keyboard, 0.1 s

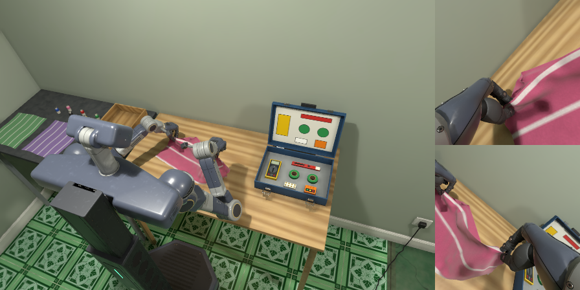R -113 1050 899, 5 99 13, 29 -14 95, 0, tips 15 35 124, 24 47 125, 7 48 125, -10 43 56, -22 42 51. L -365 1204 1166, 1 100 2, -61 2 -79, 0, tips 15 -36 125, 26 -47 125, 6 -50 125, -10 -41 57, -22 -41 51. Base. Camera 1250, -7 74 67, 99 10 0

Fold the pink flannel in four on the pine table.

L> a8 r16 s3 i1 q1
